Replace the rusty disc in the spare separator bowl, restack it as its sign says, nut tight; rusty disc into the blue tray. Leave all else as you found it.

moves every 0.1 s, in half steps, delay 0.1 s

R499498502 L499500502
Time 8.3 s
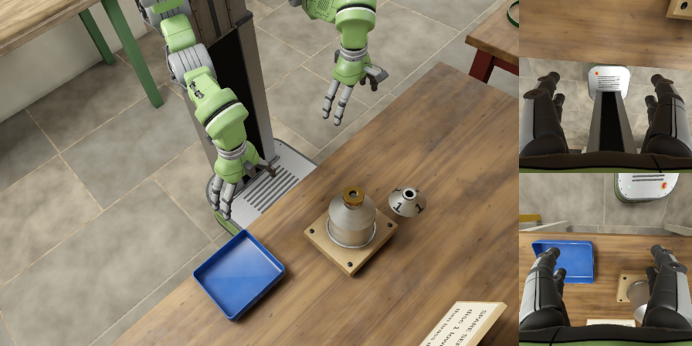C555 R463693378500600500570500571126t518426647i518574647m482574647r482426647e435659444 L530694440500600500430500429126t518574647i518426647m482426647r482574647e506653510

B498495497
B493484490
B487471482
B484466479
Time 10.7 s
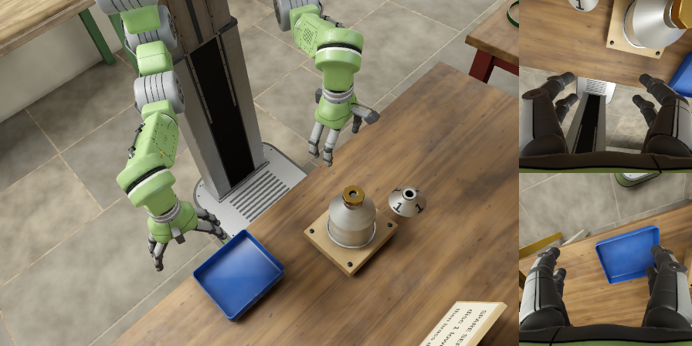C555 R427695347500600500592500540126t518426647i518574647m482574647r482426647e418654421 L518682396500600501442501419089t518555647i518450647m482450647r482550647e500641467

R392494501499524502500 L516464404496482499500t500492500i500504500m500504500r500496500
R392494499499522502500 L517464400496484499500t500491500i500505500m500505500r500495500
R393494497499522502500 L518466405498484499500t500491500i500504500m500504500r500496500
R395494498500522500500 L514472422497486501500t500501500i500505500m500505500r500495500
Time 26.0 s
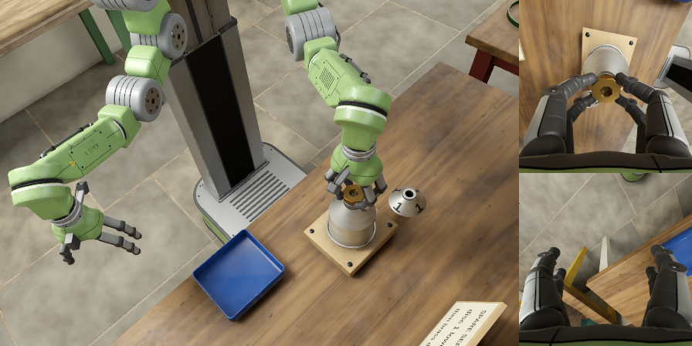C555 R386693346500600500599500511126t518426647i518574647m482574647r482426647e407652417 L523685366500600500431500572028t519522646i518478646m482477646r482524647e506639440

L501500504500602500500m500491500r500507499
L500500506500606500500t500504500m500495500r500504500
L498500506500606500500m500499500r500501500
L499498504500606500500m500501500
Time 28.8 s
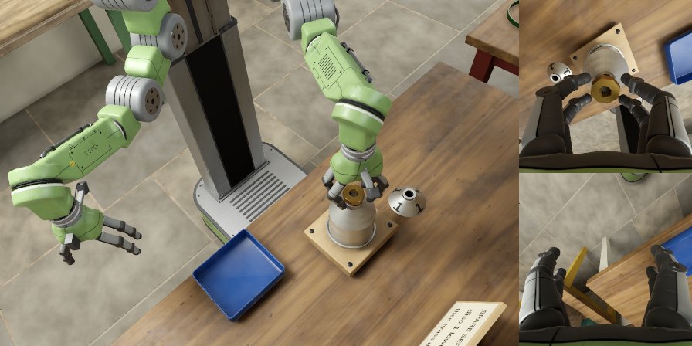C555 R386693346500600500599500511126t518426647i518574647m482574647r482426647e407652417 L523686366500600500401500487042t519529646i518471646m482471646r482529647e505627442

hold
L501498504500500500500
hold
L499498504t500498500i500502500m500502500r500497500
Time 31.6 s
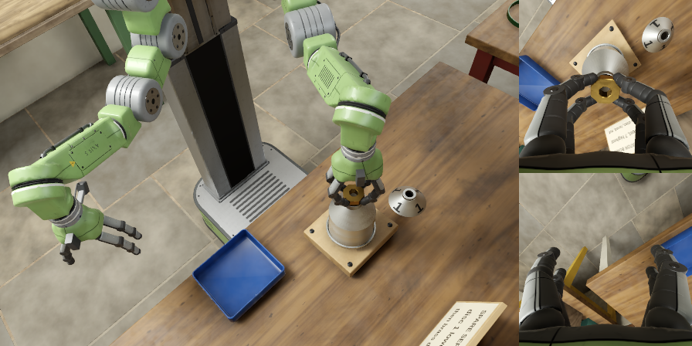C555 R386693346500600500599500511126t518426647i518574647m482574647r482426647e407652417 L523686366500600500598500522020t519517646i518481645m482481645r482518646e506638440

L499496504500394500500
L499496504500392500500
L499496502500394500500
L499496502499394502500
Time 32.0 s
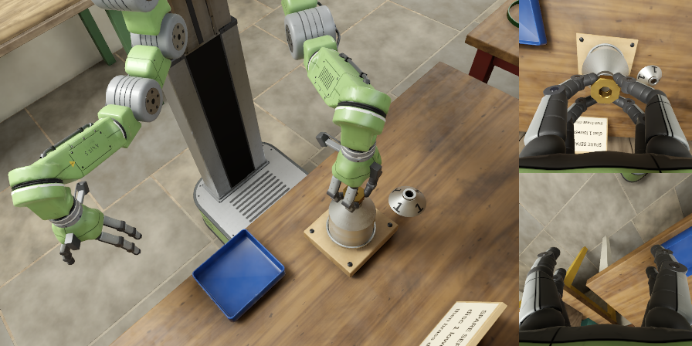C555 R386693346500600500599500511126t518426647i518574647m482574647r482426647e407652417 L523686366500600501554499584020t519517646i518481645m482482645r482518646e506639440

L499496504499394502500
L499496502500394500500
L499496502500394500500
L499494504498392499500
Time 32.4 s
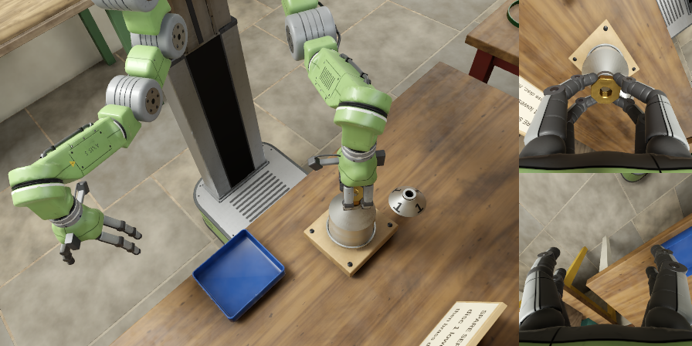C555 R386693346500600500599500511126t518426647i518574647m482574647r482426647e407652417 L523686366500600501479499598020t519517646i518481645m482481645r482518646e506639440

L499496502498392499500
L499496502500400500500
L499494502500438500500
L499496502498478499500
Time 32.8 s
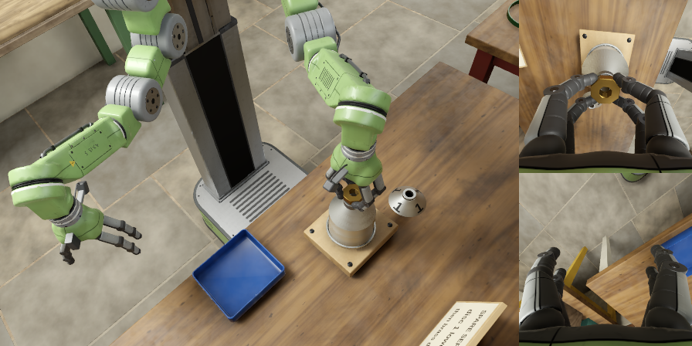C555 R386693346500600500599500511126t518426647i518574647m482574647r482426647e407652417 L523686366500600501423499564020t519517646i518481645m482481646r482518646e506640440

L499496502498496499500
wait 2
L499494502t499484493i501524489m501523490r501476489
L499492502t500494498i500509497m500508497r500491497
Lt500501500i500499500m500499500r500501500
Lt500501500i500499500m500499500
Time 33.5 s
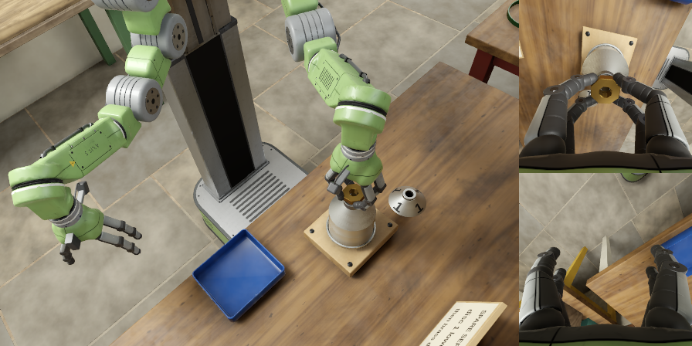C555 R386693346500600500599500511126t518426647i518574647m482574647r482426647e407652417 L523686366500600500422500562022t520518646i518480646m482481646r482519646e506640440

Lt500501500i500499500m500499500r500501500
L501494503500508500500t500502500i500498500m500498500r500501500
L501496504500544500500t499506500i500495500m500495500r500505500
L501498504500584500500t499509500i500492500m500492500r500508500
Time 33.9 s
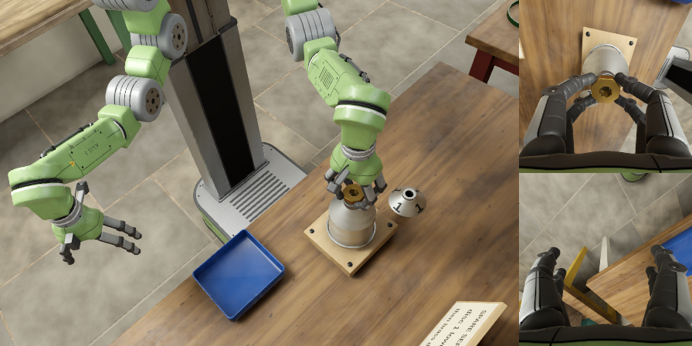C555 R386693346500600500599500511126t518426647i518574647m482574647r482426647e407652417 L523685366500600500425500567027t520521646i518478646m482478646r482523647e506639440

L501500504500604500500i500494500r500508499
L501498504500606500500m500496500r500504500
L501500504500606500500
L501498504500606500500
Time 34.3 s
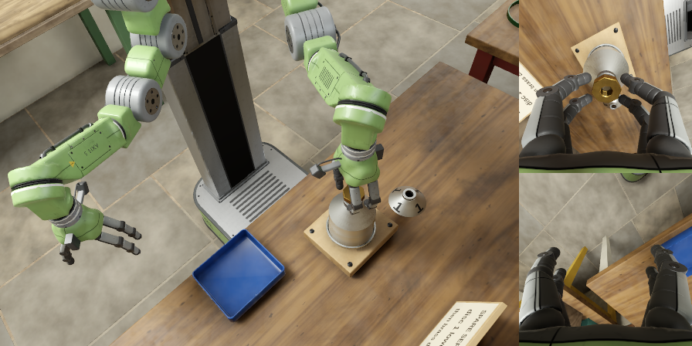C555 R386693346500600500599500511126t518426647i518574647m482574647r482426647e407652417 L523685366500600500490500600042t519529646i518471646m482471646r482530646e506639440

L501498504500608500500r500499500
L499498504500606500500
L499498504500606500500
L499498504500606500500
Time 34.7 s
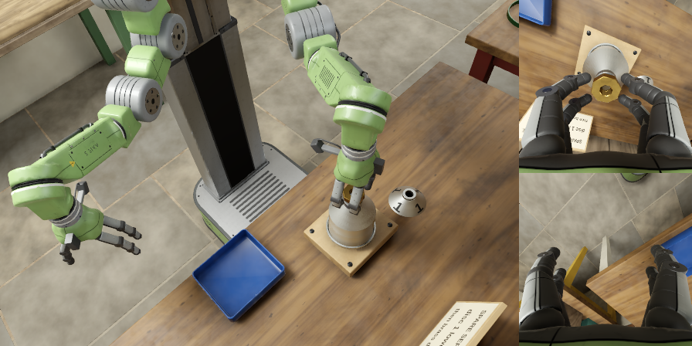C555 R386693346500600500599500511126t518426647i518574647m482574647r482426647e407652417 L523685366500600501564500577042t519529646i518471646m482471646r482529646e506638440

L501498504500606500500
L501498504500606500500
L501498504500606500500
L501498504500606500500
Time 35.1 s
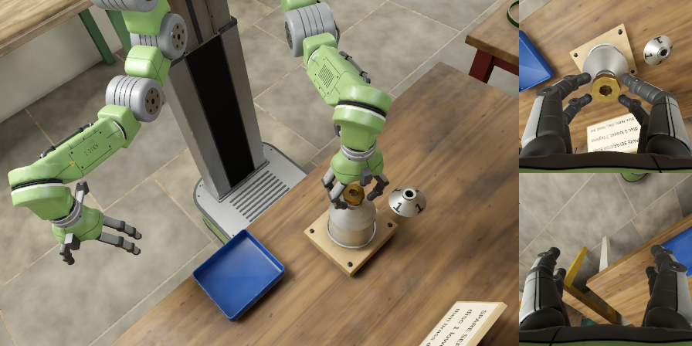C555 R386693346500600500599500511126t518426647i518574647m482574647r482426647e407652417 L523685366500600501600500509042t519529646i518471646m482471646r482529646e506636440

L501498504500606500500
L499498504500606500500
L499498504500606500500
L501498504500606500500
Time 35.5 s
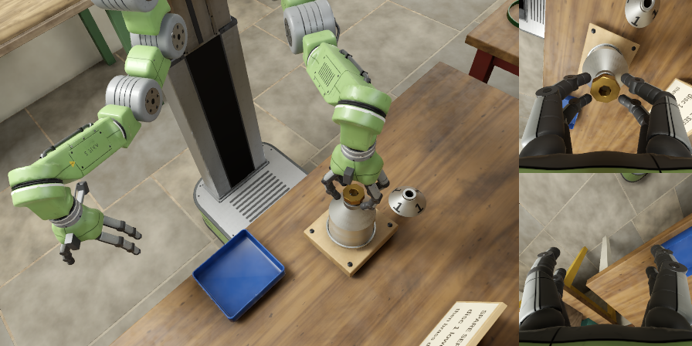C555 R386693346500600500599500511126t518426647i518574647m482574647r482426647e407652417 L523685366500600501577500436042t519529646i518471646m482471646r482529646e505634440

L501498504499606502500
L501498504499606502500
L501498504498606499500
L499498504498606499500
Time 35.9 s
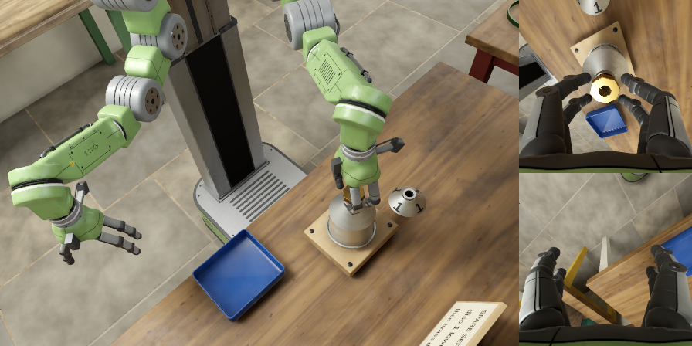C555 R386693346500600500599500511126t518426647i518574647m482574647r482426647e407652417 L523685366500600501509501400042t519529646i518471646m482471646r482529646e505632441

L499498504500606500500
L501498504500606500500
L501498504500606500500
L501498504498606499500
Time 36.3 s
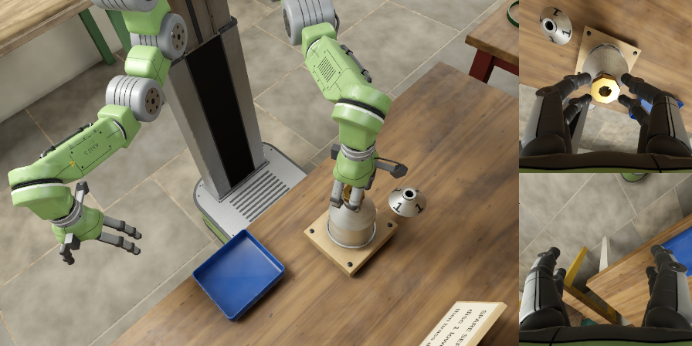C555 R386693346500600500599500511126t518426647i518574647m482574647r482426647e407652417 L523685366500600500436500423042t519529646i518471646m482471646r482529646e505629441

L499498504498606499500
L499498504500600500500
L501498504500562500500
L501496503500522500500
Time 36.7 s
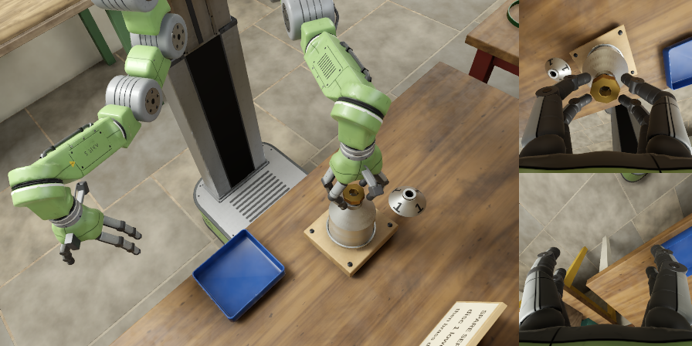C555 R386693346500600500599500511126t518426647i518574647m482574647r482426647e407652417 L523685366500600500401500485042t519529646i518471646m482471646r482529646e505626442

hold
hold
L501500504499500502500t500498500i500502500m500502500r500498500
L501502504t500496500i500504500m500504500r500495500
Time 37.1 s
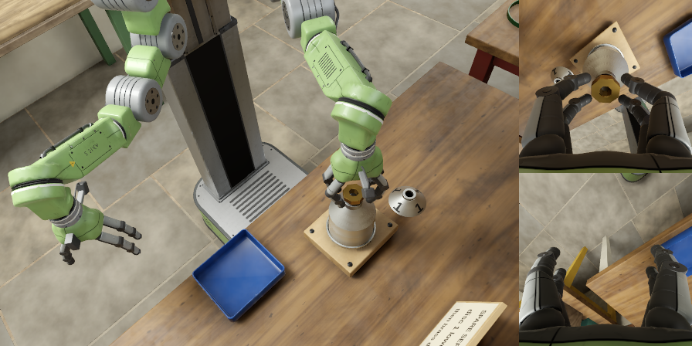C555 R386693346500600500599500511126t518426647i518574647m482574647r482426647e407652417 L523685366500600500401500489042t519529646i518471646m482471646r482529646e505626442

Lt500496500
L499500504t500496500i500504500m500504500r500495500
Lt500496500i500504500m500504500r500495500
L499498504500492500500t500496500m500504500r500495500
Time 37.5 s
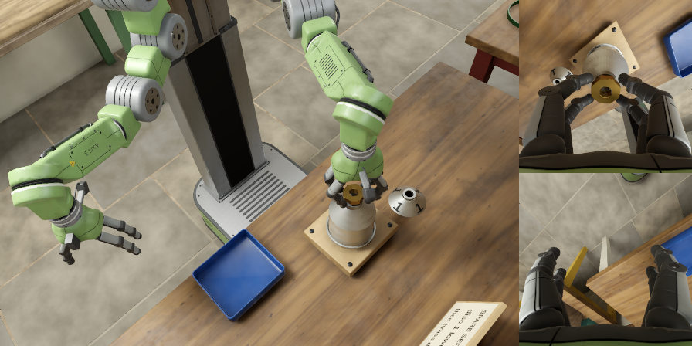C555 R386693346500600500599500511126t518426647i518574647m482574647r482426647e407652417 L523686366500600500401500489033t519524646i518476646m482475646r482524646e505626442

L501498504500456500500t500496500i500504500m500504500r500495500
L501498504500418500500t500496500m500504500r500501500
L501498504500398500500t500496501i500499501m500499501r500501500
L501498503500394500500t500496499i500506499m500506499r500492498
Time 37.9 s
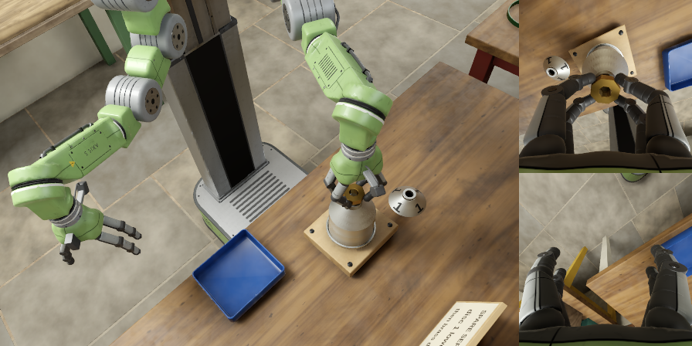C555 R386693346500600500599500511126t518426647i518574647m482574647r482426647e407652417 L523685366500600500413500451026t519520647i518478646m482478646r482522647e505629442

L501498504500394500500t500488495i500519493m500519493r500477492
L501498504500394500500t500480490i500531485m500531485r500467484
L501498504501394498500t499478490i500533484m500532484r500467483
L501496504500394500500i500531485
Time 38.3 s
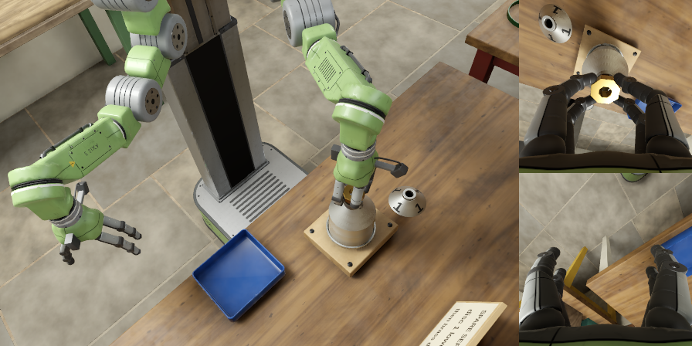C555 R386693346500600500599500511126t518426647i518574647m482574647r482426647e407652417 L523686366500600500473500404021t520518646i518481645m482481646r482518646e505632441

L501496504500392500500
L501496504500392500500
L499496504500394500500
L499496504500394500500
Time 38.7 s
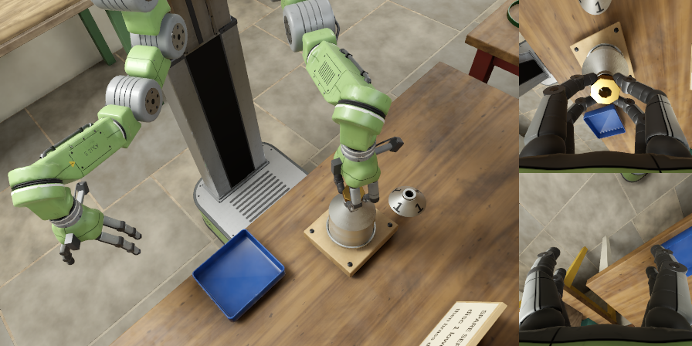C555 R386693346500600500599500511126t518426647i518574647m482574647r482426647e407652417 L523686366500600500549500413020t519517646i518481645m482481645r482518646e505635441

L499496504500394500500
L499496504500394500500
L499496504500394500500
L499496504500394500500
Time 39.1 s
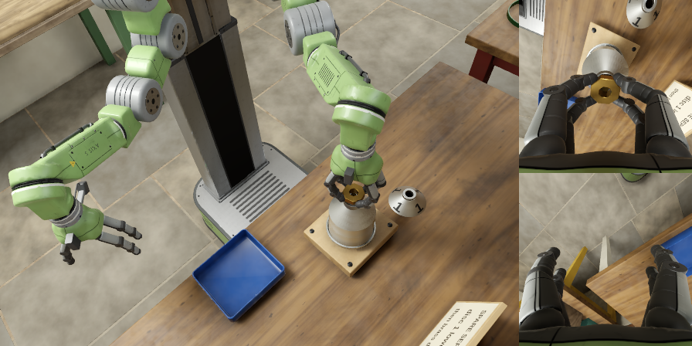C555 R386693346500600500599500511126t518426647i518574647m482574647r482426647e407652417 L523686366501600500596500473020t519517646i518481645m482481645r482518646e505637440

L499496504500394500500
L499496504500394500500
L499496502499394502500
L499496502499394502500
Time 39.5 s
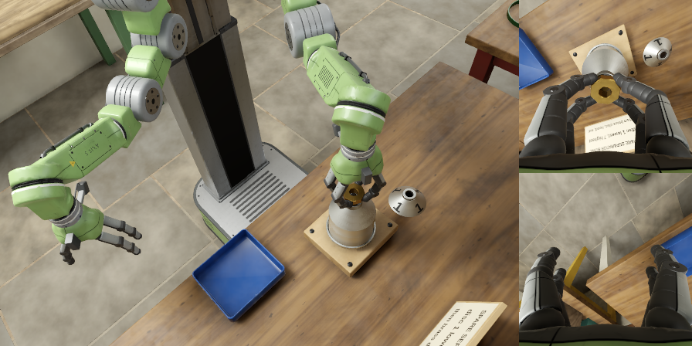C555 R386693346500600500599500511126t518426647i518574647m482574647r482426647e407652417 L523685366500600501587499549020t519517646i518481645m482481645r482518646e506638440

L499494502500394500500
L499494502500394500500
L499496502500394500500
L499496502500394500500
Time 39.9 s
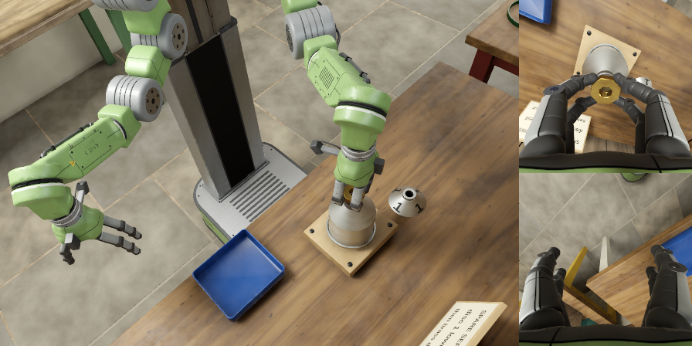C555 R386693346500600500599500511126t518426647i518574647m482574647r482426647e407652417 L523685366500600501527499596020t519518646i518481645m482481645r482518646e506638439

L499494504498392499500
L501494504498392499500
L499496502500394500500
L499494502500402500500
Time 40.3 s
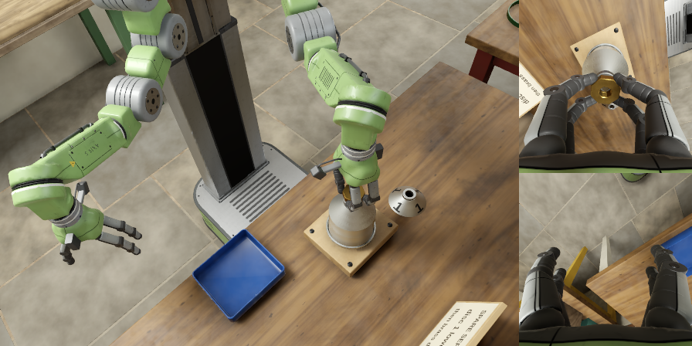C555 R386693346500600500599500511126t518426647i518574647m482574647r482426647e407652417 L523685366500600500451499587020t519518646i518481645m482481645r482518646e506639440

L499494502498436499500
hold
Lt499480490i501530485m501530485r501469485
hold
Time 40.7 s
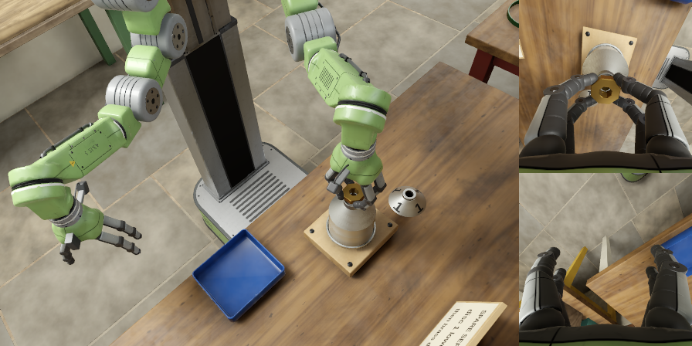C555 R386693346500600500599500511126t518426647i518574647m482574647r482426647e407652417 L523685366500600500422500562021t520518646i518481645m482481646r482519646e506640440

Lt499484493i501523490m501523490r501476490
L501494503t500495498i500508497m500508497r500491497
L501492503t500501500i500499500m500499500r500501500
Lt500501500i500499500m500499500
Lt500501500i500499500m500498500r500501500
Lt500501500i500498500m500498500r500501500
L499496504500508500500t499505500i500494500m500494500r500504500
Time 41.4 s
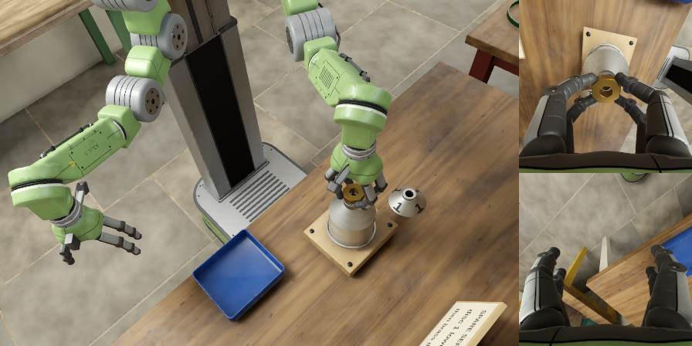C555 R386693346500600500599500511126t518426647i518574647m482574647r482426647e407652417 L523685366500600500422500563026t520521646i518479646m482479646r482522647e506640440

L499498504500544500500t499509500i500491500m500492500r500507499
L501500504500582500500t499508500i500494500m500494500r500508499
L501500504500602500500t499504500r500504500
L501498504500606500500i500499501m500499501
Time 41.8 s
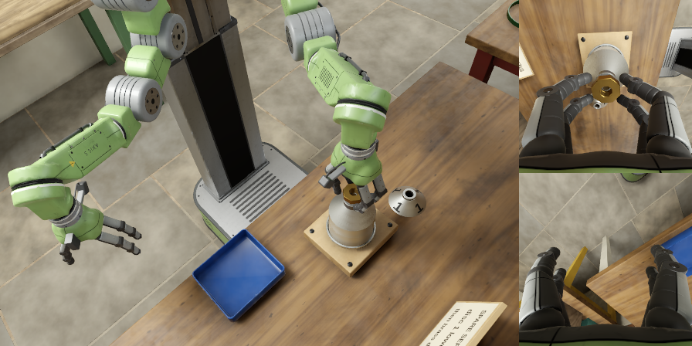C555 R386693346500600500599500511126t518426647i518574647m482574647r482426647e407652417 L523684366500600500453500588042t519529646i518471646m482472646r482529646e506639440

L500500506500606500500
L500498506500606500500
L501498504500606500500
L499498504500606500500
